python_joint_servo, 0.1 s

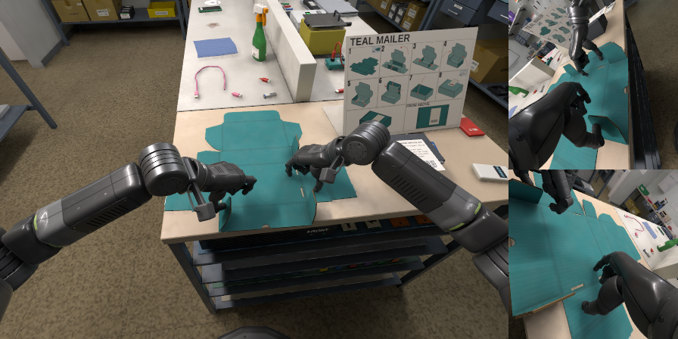R joints 46 39 -50 100 60 -65 -4, 493 -131 16, 0 0 -100, 66 75 0, 46, tips 11 6 124, 15 89 124, 6 43 74, -10 40 66, -22 39 60. L joints 47 38 -58 118 52 -65 13, 411 48 42, 5 -7 -100, -59 80 -8, 29, tips 16 -17 107, 16 -78 107, 6 -44 74, -10 -40 66, -22 -39 60. Torso joints 334. Base. Head 0 48. Camera 76 0 543, 66 0 -75, 0 -100 0
right.servo_j([0.808, 0.680, -0.870, 1.737, 1.050, -1.137, -0.065])
right.gripper.move(0.046)
right.move_thumb(0.011, 0.006, 0.124)
right.move_index(0.015, 0.089, 0.124)
right.move_middle(0.006, 0.043, 0.074)
right.move_ring(-0.010, 0.040, 0.066)
right.move_little(-0.022, 0.039, 0.060)
left.servo_j([0.813, 0.670, -1.006, 2.056, 0.901, -1.129, 0.220])
left.gripper.move(0.029)
left.move_thumb(0.016, -0.017, 0.107)
left.move_index(0.016, -0.078, 0.107)
left.move_middle(0.006, -0.044, 0.074)
left.move_ring(-0.010, -0.040, 0.066)
left.move_little(-0.022, -0.039, 0.060)
torso.move(0.334)
base.move(0.000, 0.000, 0.000)
head.move(0.000, 0.839)

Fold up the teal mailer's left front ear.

right.servo_j([0.797, 0.681, -0.873, 1.734, 1.046, -1.125, -0.066])
right.gripper.move(0.043)
right.move_thumb(0.014, 0.008, 0.125)
right.move_index(0.015, 0.091, 0.124)
right.move_little(-0.021, 0.039, 0.059)
left.servo_j([0.780, 0.611, -1.035, 2.058, 0.704, -1.177, 0.428])
left.move_thumb(0.015, -0.017, 0.107)
left.move_ring(-0.010, -0.041, 0.066)
left.move_little(-0.021, -0.039, 0.060)
torso.move(0.332)
